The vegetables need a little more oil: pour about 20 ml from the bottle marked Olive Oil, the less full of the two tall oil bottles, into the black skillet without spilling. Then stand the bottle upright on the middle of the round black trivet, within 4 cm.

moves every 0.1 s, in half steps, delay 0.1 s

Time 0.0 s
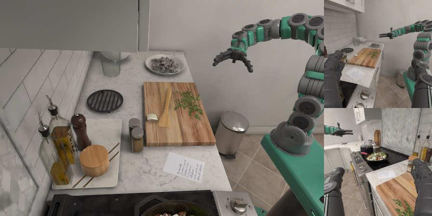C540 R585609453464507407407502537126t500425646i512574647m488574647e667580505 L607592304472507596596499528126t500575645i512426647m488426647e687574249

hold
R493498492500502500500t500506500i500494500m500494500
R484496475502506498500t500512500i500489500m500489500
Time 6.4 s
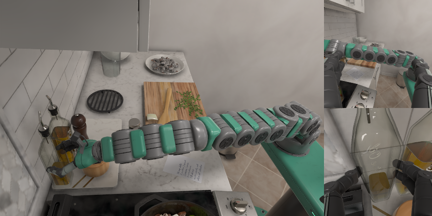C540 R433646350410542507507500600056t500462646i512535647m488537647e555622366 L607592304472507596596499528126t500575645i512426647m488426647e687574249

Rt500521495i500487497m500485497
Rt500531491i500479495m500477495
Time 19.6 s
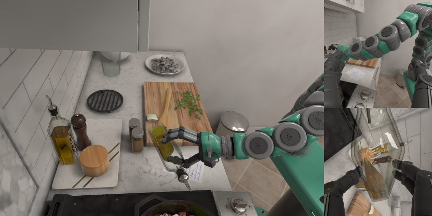C540 R518627350405529511475408529052t500465645i512533646m488534646e629568365 L607592304472507596596499528126t500575645i512426647m488426647e687574249

hold
R495492516496502500500
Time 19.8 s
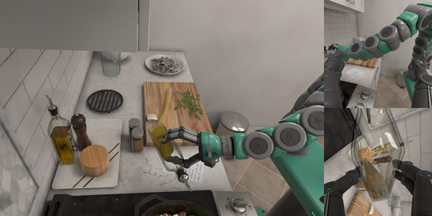C540 R518627350405529511475408529052t500465645i512533646m488534646e629568365 L607592304472507596596499528126t500575645i512426647m488426647e687574249

R490484535488504497500
R484474559478508497500
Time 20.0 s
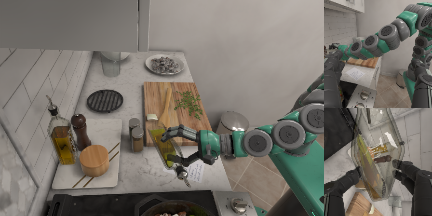C540 R517626353405530511475408531052t500465645i512533646m488534646e629568366 L607592304472507596596499528126t500575645i512426647m488426647e687574249

R479466579470510496500
R472460596464510496500
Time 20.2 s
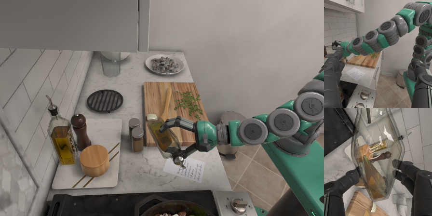C540 R515623360406533511474412541052t500465645i512533646m488534646e627565372 L607592304472507596596499528126t500575645i512426647m488426647e687574249

R469456604460512497500
R465462608460512497500e480468597
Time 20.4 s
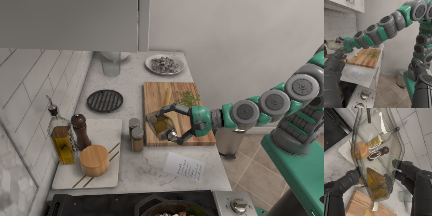C540 R511618374407536510476422558052t500465645i512533646m488534646e624558388 L607592304472507596596499528126t500575645i512426647m488426647e687574249

R463468608462512498500e478476597
R459472610466514498500e472482596
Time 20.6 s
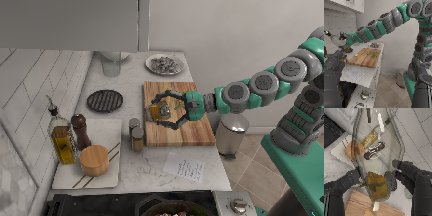C540 R508616383408538508477430567052t500465645i512533646m488534646e623557393 L607592304472507596596499528126t500575645i512426647m488426647e687574249

R455478607468514500500e466490594
R451486607470514500500e462498590
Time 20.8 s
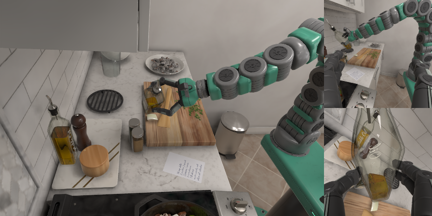C540 R503613394409540508480439577052t500465645i512533646m488534646e620555404 L607592304472507596596499529126t500575645i512426647m488426647e687574249

R449494607472512500500e461506586
R445498605476512500500
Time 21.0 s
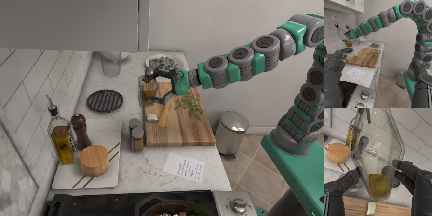C540 R496612409409542508485451586052t500465645i512533646m488535646e614555419 L607592304472507596596499529126t500575645i512426647m488426647e687574249

R442500601476512502500
R438504598478514503500
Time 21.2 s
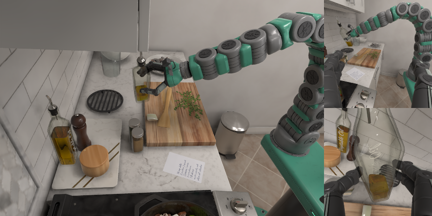C540 R490612420409542508489459591052t500465645i512533646m488535646e609556428 L607592304472507596596499529126t500575645i512426647m488426647e687574249

R434512596478514503500
R426512590478512503500
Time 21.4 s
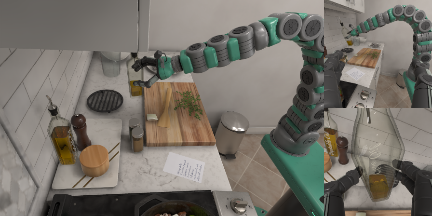C540 R484614428410542509493465593052t500465645i512533646m488535646e606558431 L607592304472507596596499529126t500575645i512426647m488426647e687574249

R421512583478512503500
R413514577478514503500
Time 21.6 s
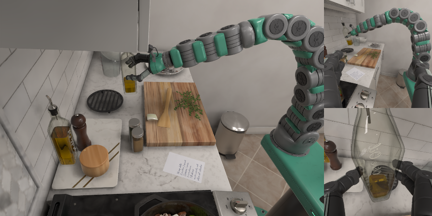C540 R474616441410543509498476597052t500465645i512533646m488535646e596564442 L607592304472507596596499529126t500575645i512426647m488426647e687574249

R411516571480516503500
R418524559482514503500
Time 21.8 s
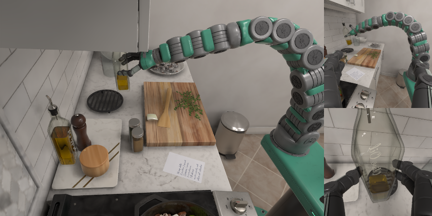C540 R465618449411544511504484599052t500465645i512533646m488535646e588571446 L607592304472507596596499529126t500575645i512426647m488426647e687574249

R425524547484512505500
R429538542486510505500
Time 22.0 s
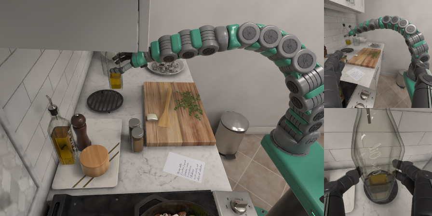C540 R459620454411543511508489599052t500465645i512533646m488535646e584575447 L607592304472507596596499529126t500575645i512426647m488426647e687574249

R433552538488510505500
R442568530490508503500
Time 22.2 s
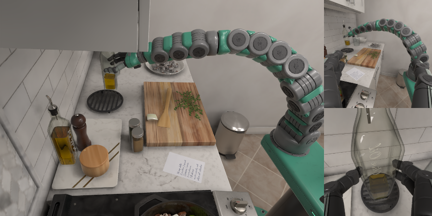C540 R452625459411543512511495599052t500465645i512533646m488535646e578581446 L607592304472507596596499529126t500575645i512426647m488426647e687574249

R461566516494506502500
R480558503
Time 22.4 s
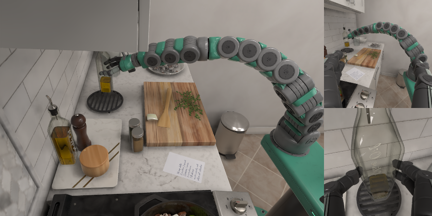C540 R446633463411543514514499599052t500465645i512533646m488535646e571587446 L607592304472507596596499529126t500575645i512426647m488426647e687574249

R490546497
R496528496
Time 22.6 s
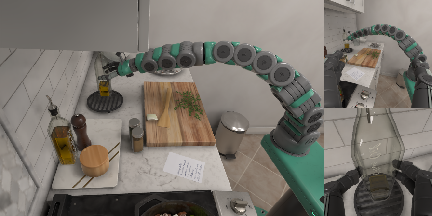C540 R445640463411543514515499599052t500465645i512533646m488535646e567593446 L607592304472507596596499529126t500575645i512426647m488426647e687574249

hold
R500498496
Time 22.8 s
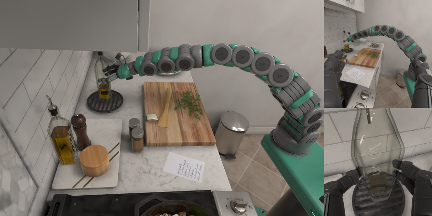C540 R444642463411543514515499599052t500465645i512533646m488535646e567594446 L607592304472507596596499528126t500575645i512426647m488426647e687574249

hold
hold
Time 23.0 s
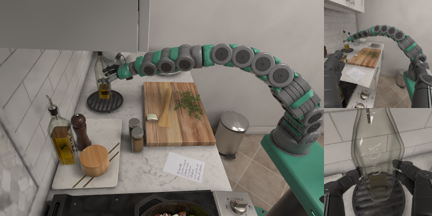C540 R444642463411543514515499599052t500465645i512533646m488535646e567595446 L607592304472507596596499528126t500575645i512426647m488426647e687574249

hold
R500498498498500500500
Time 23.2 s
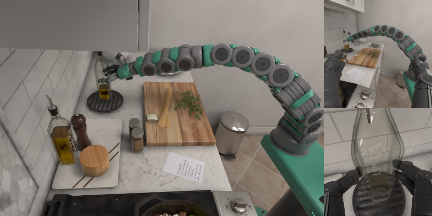C540 R444642463411543514515499599052t500465645i512533646m488535646e567594446 L607592304472507596596499528126t500575645i512426647m488426647e687574249

hold
R500496498
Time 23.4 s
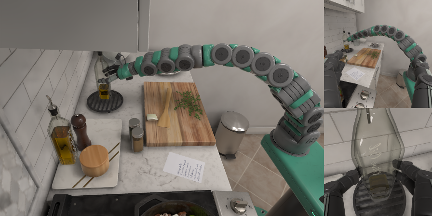C540 R444642463411543514515500599052t500465645i512533646m488535646e567594446 L607592304472507596596499528126t500575645i512426647m488426647e687574249

hold
hold
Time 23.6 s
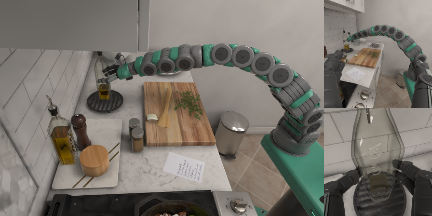C540 R444641463411543514515500599052t500465645i512533646m488535646e567594445 L607592304472507596596499528126t500575645i512426647m488426647e687574249

hold
R500500500
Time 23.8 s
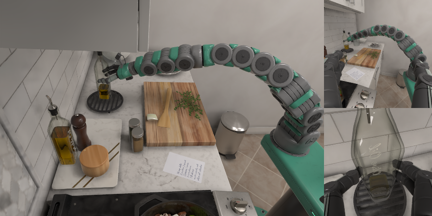C540 R444641463411543514515500599052t500465645i512533646m488535646e567594445 L607592304472507596596499528126t500575645i512426647m488426647e687574249

R502504500e502512498
R504508500
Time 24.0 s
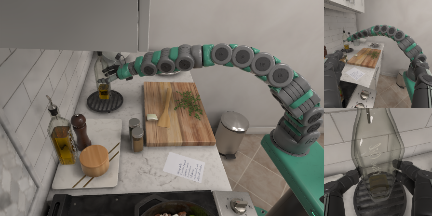C540 R444642463411543514515500599052t500465645i512533646m488535646e567594445 L607592304472507596596499528126t500575645i512426647m488426647e687574249

R502508500
R502506502
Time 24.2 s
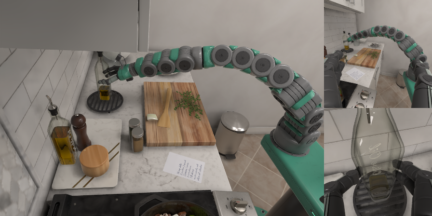C540 R445643463411543514515500599052t500465645i512533646m488535646e567596445 L607592304472507596596499528126t500575645i512426647m488426647e687574249

R500506500
R500508500
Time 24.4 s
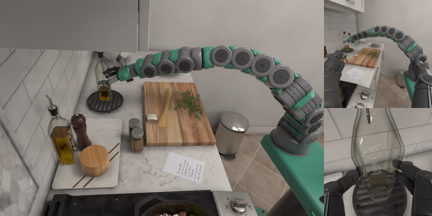C540 R445644463411543514515500599052t500465645i512533646m488535646e567597445 L607592304472507596596499528126t500575645i512426647m488426647e687574249

R500498500
hold
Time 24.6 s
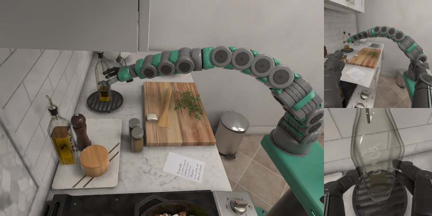C540 R445644462411543514515500599052t500465645i512533646m488535646e567597445 L607592304472507596596499528126t500575645i512426647m488426647e687574249

hold
hold
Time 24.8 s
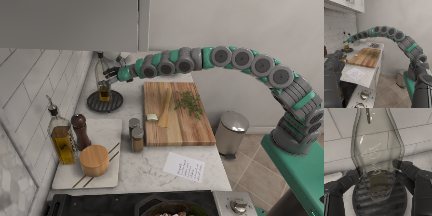C540 R445644463411543514515500599052t500465645i512533646m488535646e567597445 L607592304472507596596499528126t500575645i512426647m488426647e687574249

hold
hold
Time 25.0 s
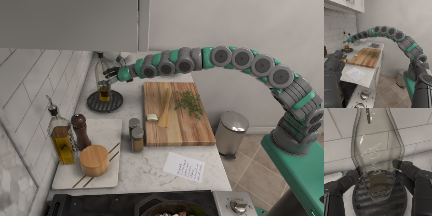C540 R445644463411543514515500599052t500465645i512533646m488535646e567597445 L607592304472507596596499528126t500575645i512426647m488426647e687574249

Rt500529491m500478495
R500500502t500514497i500489498m500489499
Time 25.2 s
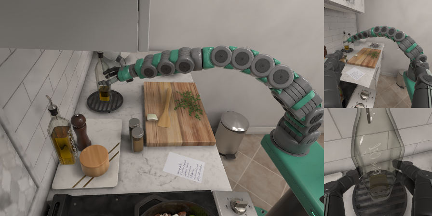C540 R445644463411543514515500599052t500465645i512533646m488535646e567597445 L607592304472507596596499528126t500575645i512426647m488426647e687574249

Rt500499500i500500501m500500501
Ri500501500m500501500
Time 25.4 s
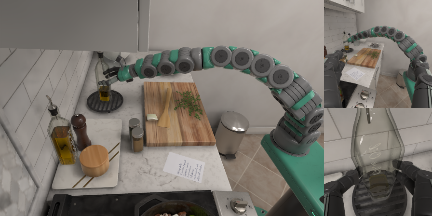C540 R445644463411543514515500599053t500464645i512534646m488535647e567597445 L607592304472507596596499528126t500575645i512426647m488426647e687574249

Rt500499500i500502500m500501500
Rt500499500i500502500m500502500
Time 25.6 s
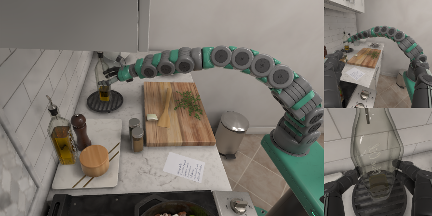C540 R445644463411543514515500599057t500462645i512535647m488537647e567597445 L607592304472507596596499528126t500575645i512426647m488426647e687574249

Rt500498500i500503500m500503500
Rt500491500i500509500m500509500
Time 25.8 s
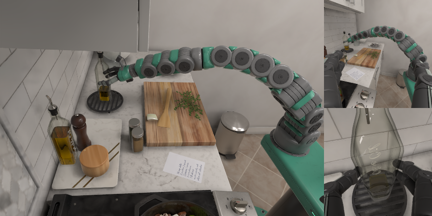C540 R445644463411543514515500599058t500461645i512536647m488537647e567597445 L607592304472507596596499528126t500575645i512426647m488426647e687574249

Rt500486500i500514500m500514500
Rt500483500i500518500m500517500
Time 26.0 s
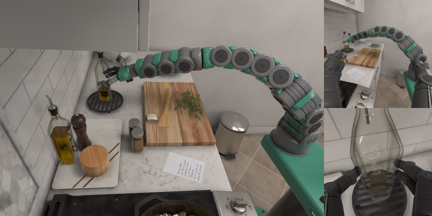C540 R445644463411543514515500599072t500455645i512543647m488544647e567597445 L607592304472507596596499528126t500575645i512426647m488426647e687574249

Rt500486500i500515500m500514500
hold
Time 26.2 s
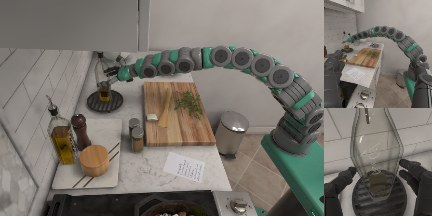C540 R445644463411543514515500599088t500447646i512551647m488552647e567597445 L607592304472507596596499528126t500575645i512426647m488426647e687574249

hold
hold
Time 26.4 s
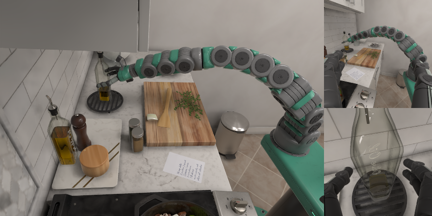C540 R445644463411543514515500599098t500441645i512557647m488557647e567597445 L607592304472507596596499528126t500575645i512426647m488426647e687574249

hold
hold
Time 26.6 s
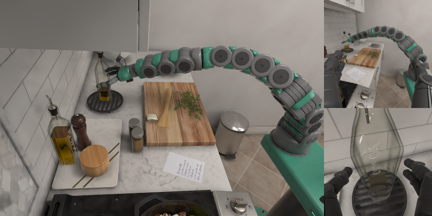C540 R445644463411543514515500599099t500441645i512557647m488558647e567597445 L607592304472507596596499528126t500575645i512426647m488426647e687574249

hold
hold
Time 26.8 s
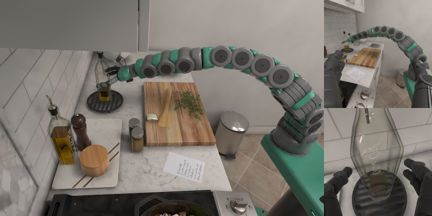C540 R445644463411543514515500599100t500441645i512557647m488558647e567597445 L607592304472507596596499528126t500575645i512426647m488426647e687574249

hold
hold
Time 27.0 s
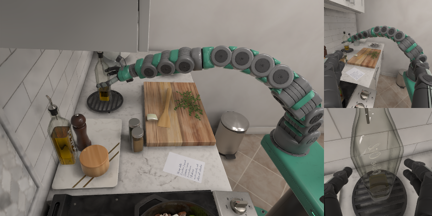C540 R445644463411543514515500599100t500441645i512557647m488558647e567597445 L607592304472507596596499528126t500575645i512426647m488426647e687574249

hold
R506494498
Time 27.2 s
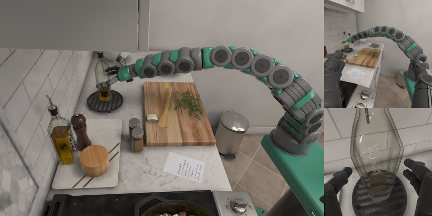C540 R445644463411543514515500599100t500441645i512557647m488558647e567597445 L607592304472507596596499528126t500575645i512426647m488426647e687574249

R516490497
R530482496
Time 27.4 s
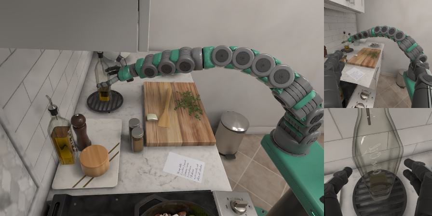C540 R446643462411543514515500599100t500441645i512557647m488558647e568597445 L607592304472507596596499528126t500575645i512426647m488426647e687574249

R545476493e550494507
R555470491498500496500e557480516 L500500500
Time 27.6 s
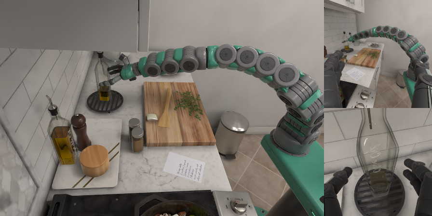C540 R451640462411543514515500599100t500441645i512557647m488558647e575596446 L607592304472507596596499528126t500575645i512426647m488426647e687574249

R559462488499500490500e557462524
R563448488499500488500e554438531
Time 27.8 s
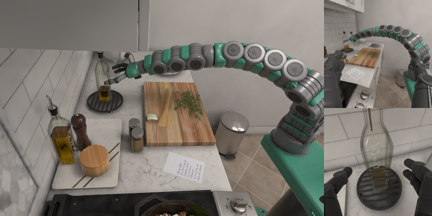C540 R457636461412545513515500599100t500441645i512557647m488558647e581592449 L607592304472507596596499528126t500575645i512426647m488426647e687574249

R567436490499500486500e552416531
R565432492499500484500e549414523
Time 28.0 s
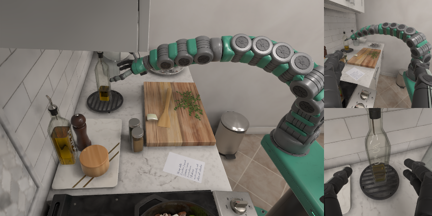C540 R462632460413548513515500599100t500441645i512557647m488558647e584589451 L607592304472507596596499528126t500575645i512426647m488426647e687574249

R561436494499500484500e545430511
R549448493497498486500
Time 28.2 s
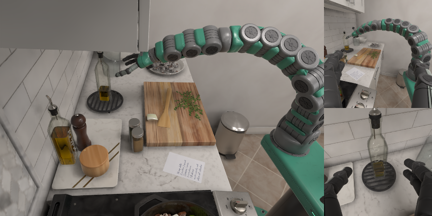C540 R469624459416552513515500599100t500441645i512557647m488558647e589580453 L607592303472507596596499528126t500575645i512426647m488426647e687574249

R536460496497500490500
R522476495498500494500 L500500500
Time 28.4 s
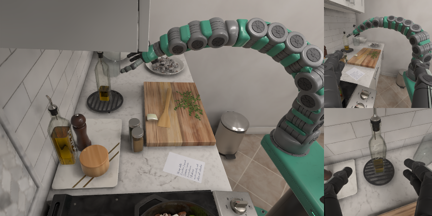C540 R475618459418556512515501599100t500441645i512557647m488558647e595573454 L607592304472507596596499528126t500575645i512426647m488426647e687574249

R510492495
L500500500
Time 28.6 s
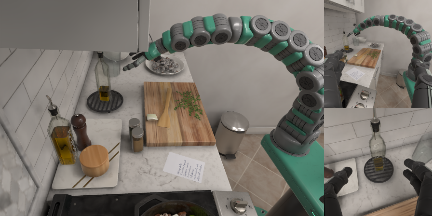C540 R476617458419557512515500599100t500441645i512557647m488558647e596572454 L607592304472507596596499528126t500575645i512426647m488426647e687574249

hold
hold
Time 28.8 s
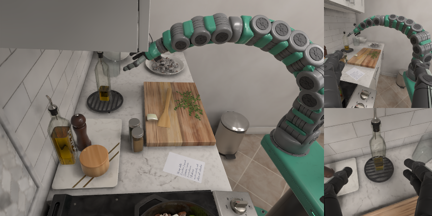C540 R476617458419558512515500599100t500441645i512557647m488558647e596572454 L607592304472507596596499528126t500575645i512426647m488426647e687574249

hold
hold
